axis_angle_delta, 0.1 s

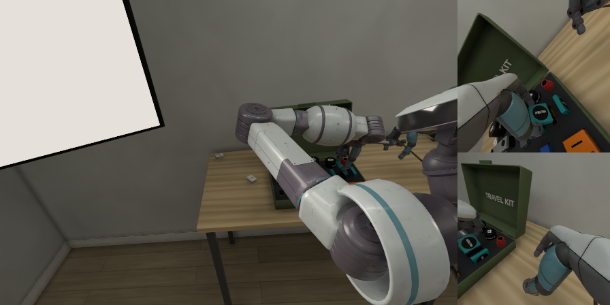R 656 -330 926, -5 44 -90, 99 13 1, 40, tips 22 16 153, 21 99 155, 9 54 93. L 651 -78 919, 5 29 -95, -98 18 0, 28, tips 22 -25 153, 22 -92 155, 9 -55 80. Base. Camera -223 477 1601, 86 -6 -51, -15 -98 -14

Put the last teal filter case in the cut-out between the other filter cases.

right position: 0.0 0.0 0.0; rotation: 0.98 -0.16 -0.09 0.2; gripper: 4.0; thumb: 0.0 0.0 0.0; index: 0.0 0.1 0.0; middle: 0.0 0.0 -0.1
left position: -0.2 -1.1 0.8; rotation: 0.98 -0.19 0.00 15.5; gripper: 1.3; thumb: 0.2 -1.8 -0.3; index: 0.3 1.9 -0.3; middle: 0.0 0.0 0.0
base: 0.0 0.0 0.0
